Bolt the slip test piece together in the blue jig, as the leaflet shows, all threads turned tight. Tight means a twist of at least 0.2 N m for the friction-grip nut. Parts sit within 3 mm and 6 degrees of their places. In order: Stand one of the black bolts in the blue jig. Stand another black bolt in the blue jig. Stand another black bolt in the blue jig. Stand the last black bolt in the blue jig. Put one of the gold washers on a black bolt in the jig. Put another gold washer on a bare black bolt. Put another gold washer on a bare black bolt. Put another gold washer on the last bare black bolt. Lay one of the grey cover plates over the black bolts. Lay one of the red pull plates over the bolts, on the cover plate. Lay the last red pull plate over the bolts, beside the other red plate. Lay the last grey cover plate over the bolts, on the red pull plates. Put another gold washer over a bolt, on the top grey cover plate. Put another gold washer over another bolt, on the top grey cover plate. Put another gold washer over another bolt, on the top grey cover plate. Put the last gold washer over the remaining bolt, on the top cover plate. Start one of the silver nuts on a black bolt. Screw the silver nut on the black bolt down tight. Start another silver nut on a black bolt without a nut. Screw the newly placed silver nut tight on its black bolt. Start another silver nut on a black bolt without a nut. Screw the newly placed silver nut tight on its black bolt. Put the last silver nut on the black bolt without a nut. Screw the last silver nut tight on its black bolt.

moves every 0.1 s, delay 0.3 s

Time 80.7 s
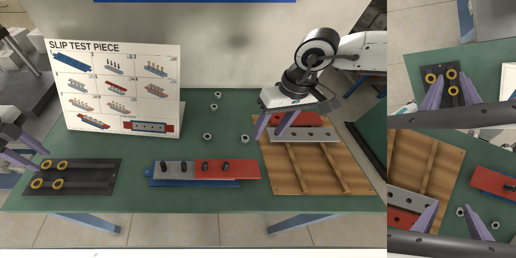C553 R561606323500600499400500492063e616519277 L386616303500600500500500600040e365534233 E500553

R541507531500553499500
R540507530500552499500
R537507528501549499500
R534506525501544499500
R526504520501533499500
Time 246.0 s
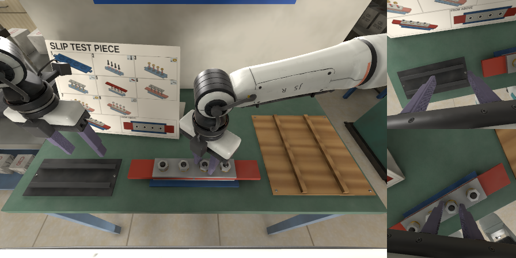C553 R510611298500600500584500445038e583526297 L429600303500600500600500492080e372525254 E500553

R500500500500442500500e500498500
R500500500500442500500
R500500500500442500500
R500500500500446500462
R500500500500466500500
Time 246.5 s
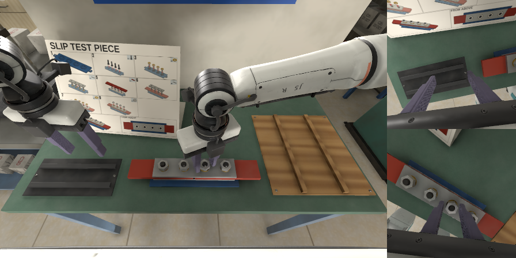C553 R510611298500600500592500539038e583527297 L429600303500600500600500492080e372526254 E500553

R500500500500487499500
hold
hold
hold
R500500500500505500500
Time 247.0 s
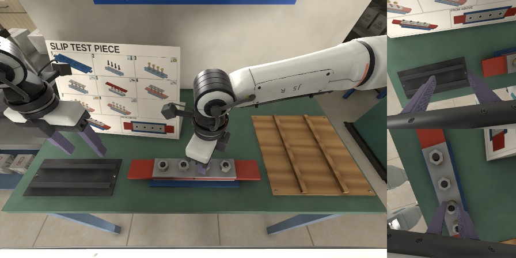C553 R510612298500600500541500591026e583528297 L429601303500600500600500492080e372526254 E500553

R500500500500525500500
R500500500500546500500
R500500500500556500500e499498500
R500500500500558500500
R500500500500558500500
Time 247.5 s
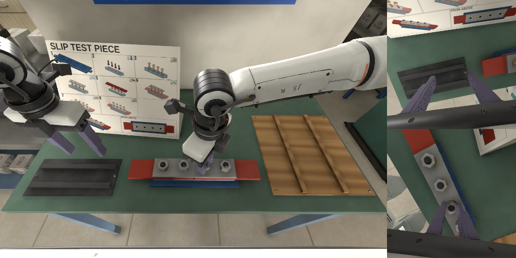C553 R510612298500600500563500578026e583528297 L429601303500600500600500492080e372526254 E500553

R500500500500558500500
R500500500500558500500e499498500
R500500500500558500500
R500500500500558500500
R499500500500559500500
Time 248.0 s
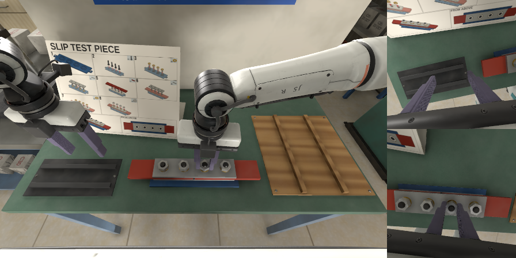C553 R510612298500600500598500481026e583528297 L429601303500600500600500492080e372526254 E500553

R499500500500559500500
R499500500500558500500e500496500
R499500500500558500500
R499500500500558500500
R499500500500558500500
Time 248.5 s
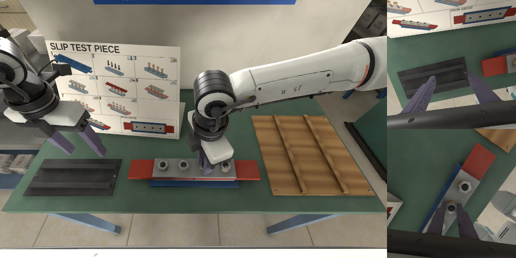C553 R510612298500600500528500404026e583528297 L429601303500600500600500492080e372526255 E500553

R499500500500559500500
R499500500500559500500
R499500500500558501500e499499500
R499500500500558501500
R499500500500558500500
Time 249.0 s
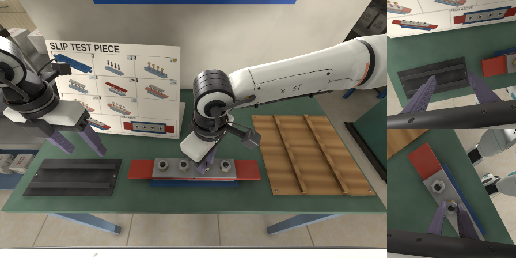C553 R510612298500600500428500431026e583527297 L429600303500600500600500492080e372526254 E500553

R499500500500558500500
R500500500500558501500e502498499
R500500500500559501500
R500500500500555500512
R500500500500534500500
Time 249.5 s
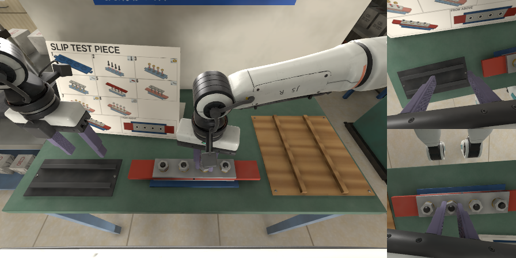C553 R510612298500600500405500531026e583528297 L429601303500600500600500492080e372526255 E500553

R500500500500512500500
hold
R500500500500496500500
R500500500500476500500
R500500500500454500500
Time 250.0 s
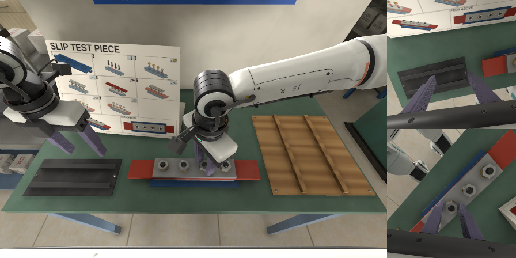C553 R510612298500600500442500582038e583527297 L429600303500600500600500492080e372526255 E500553

R500500500500443500500
R500500500500442500500e500498500
R500500500500442500500
R500500500500442500500
R500500500500442500500
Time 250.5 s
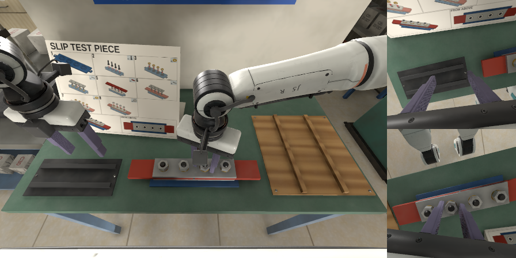C553 R510612298500600500404500527038e583528297 L429601303500600500600500492080e372526254 E500553

R500500500500442500500
R500500500500442500500e500499500
R500500500500441500500
R500500501500441500500
R500500500500442500500
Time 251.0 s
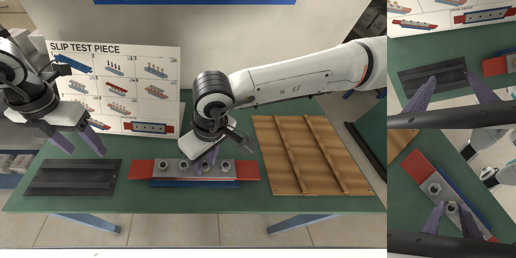C553 R510612298500600500431500427038e583528297 L429601303500600500600500492080e372526255 E500553

R500500500500442500500
R500500500500442500500e499499500
R500500501500442500500
R500500500500442500500
R500500500500442500500
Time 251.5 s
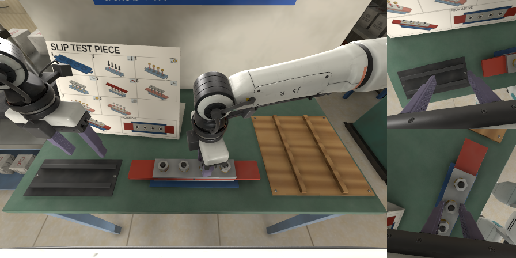C553 R510613298500600500533500406038e583528297 L429601303500600500600500492080e372526255 E500553

R500500500500442499500
R500500500500442499500
R500500500500441500500e498498500
R500500500500442500500
R500500500500442500500
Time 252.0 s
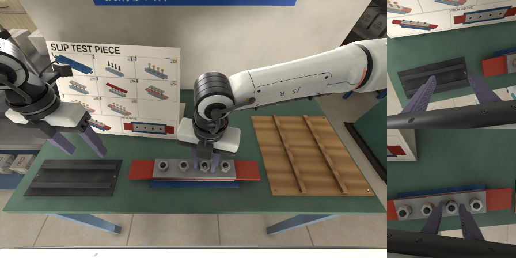C553 R510613298500600500599500485038e583528297 L429601303500600500600500492080e372526255 E500553

R500500500500442500500
R500500500500446500462
R500500500500466499500
R500500500500487499500
R500500500500498500500
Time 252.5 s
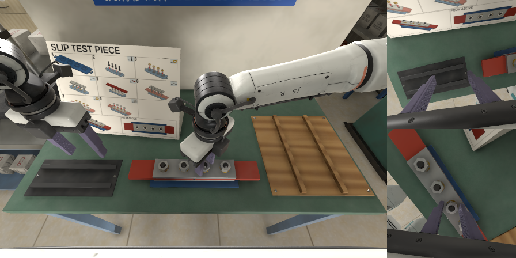C553 R510613298500600500559500581038e583528297 L429601303500600500600500492080e372526255 E500553

hold
hold
hold
hold
R500500500500523500500
R500500500500547500500e499499500
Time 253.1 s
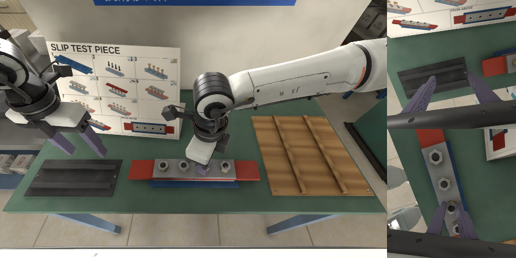C553 R510613298500600500542500591026e583528297 L429601303500600500600500492080e372526255 E500553

R500500500500556500500
R500500500500556500500
R500500500500556500500e499499500
R500500499500556500500
R500500499500556500500
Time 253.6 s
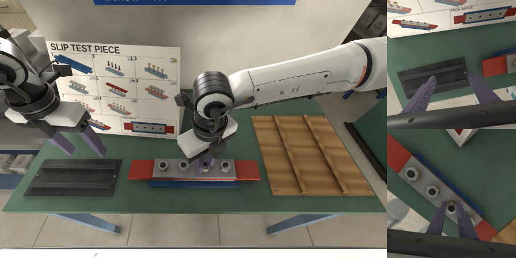C553 R510613298500600500588500547026e583528297 L429601303500600500600500492080e372526255 E500553

R500500499500556500500
R500500500500556500500e498498500
R499500500500557500500
R499500500500557500500
R499500500500556500500
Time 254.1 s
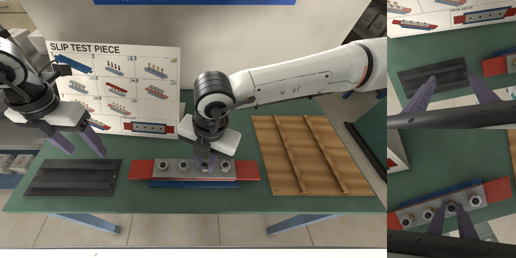C553 R510613298500600500585500447026e583528297 L429601303500600500600500492080e372526254 E500553

R499500500500556500500
R499500500500556500500
R499500500500556500500e500497500
R499500500500556500500
R499500500500557500500
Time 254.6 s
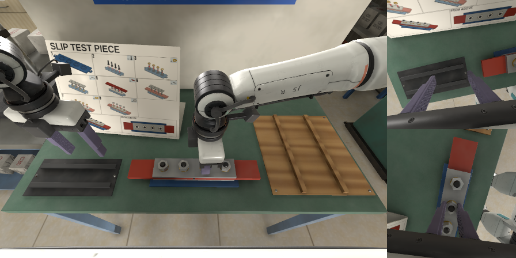C553 R510612298500600500495500400026e583528297 L429601303500600500600500492080e372526255 E500553

R499500500500557500500
R499500500500556500500
R499500501500556500500
R499500501500556500500e500497500
R500500501500555500500
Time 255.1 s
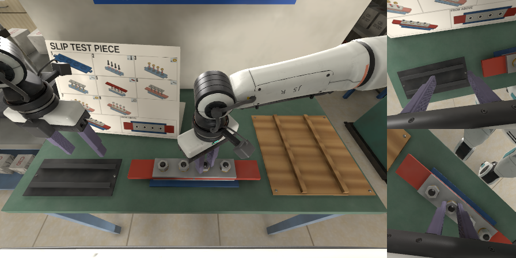C553 R510612298500600500411500455026e583527297 L429600303500600500600500492080e372526254 E500553

R500500501500550500500
R500500501500543500500
R500500501500534500500
R500500500500527500500
R500500500500522500500
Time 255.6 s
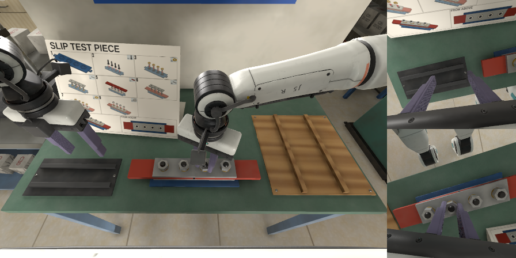C553 R510612298500600500413500549026e583527297 L429600303500600500600500492080e372526254 E500553

R500500500500519500500
R500500500500512500500
hold
hold
R500500500500502500511
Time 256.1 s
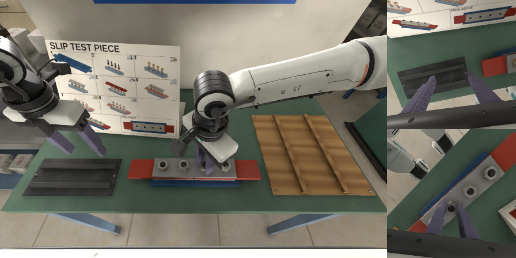C553 R510612298500600500440500580028e583527297 L429600303500600500600500492080e372526254 E500553

hold
hold
hold
R500498500
R500490500
R501482500500500500540
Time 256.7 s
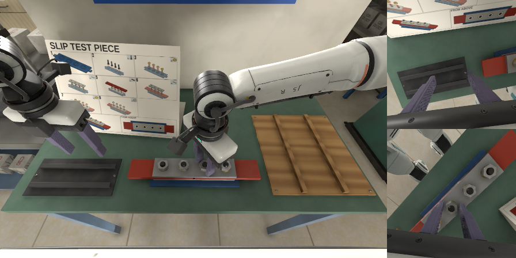C553 R510612298500600500442500581039e583528297 L429600303500600500600500492080e372526254 E500553

R506480501
R514482501
R531488502e530490488
R547494504
R557497504
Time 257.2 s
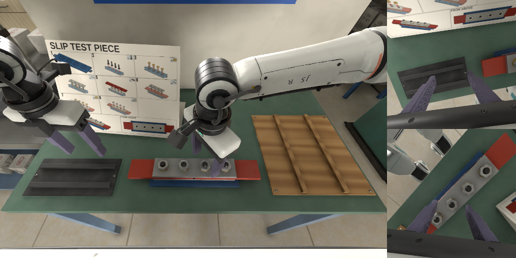C553 R510607298500600500442500582070e585524296 L429600303500600500600500492080e372526254 E500553

R562498504
R563497505
R563497505
R562497505
R559498504e532503457
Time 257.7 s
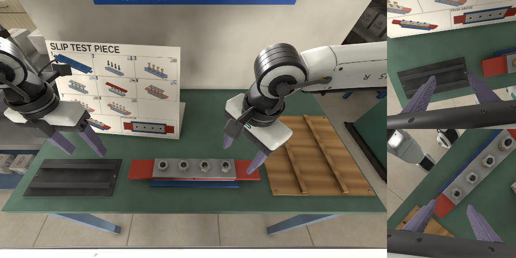C553 R532603300499600500442499582079e609523284 L429601303500600500600500492080e372526254 E500553

R549498504
R534498503
R518499502
hold
hold
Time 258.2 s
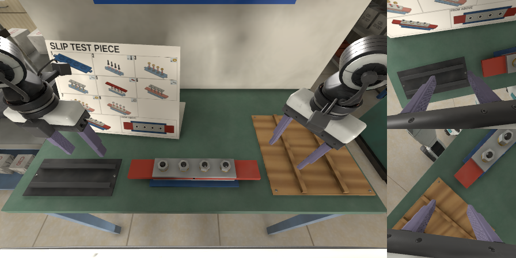C553 R565601302499600500442499582079e630525260 L429600303500600500600500492080e372526254 E500553

hold
hold
hold
hold
hold
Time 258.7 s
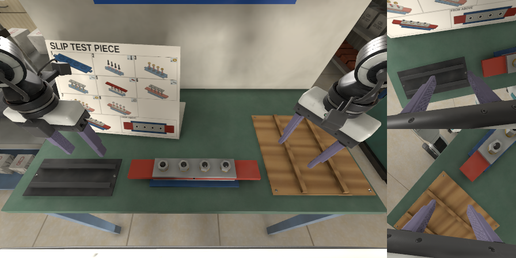C553 R572600303500600500442500582079e632526257 L429600303500600500600500492080e372526254 E500553

hold
hold
hold
hold
hold
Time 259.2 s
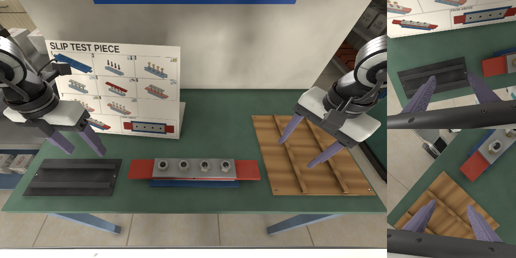C553 R572600303500600500442500582079e631526257 L429600303500600500600500492080e372526254 E500553

hold
hold
hold
hold
hold
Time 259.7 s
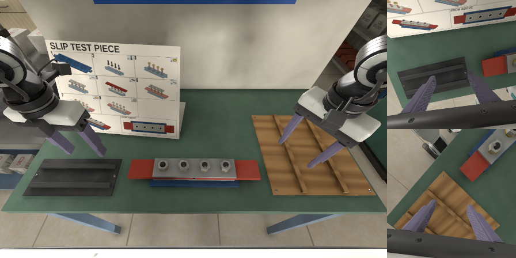C553 R572600303500600500442500582079e631526257 L429600303500600500600500492080e372526254 E500553

done
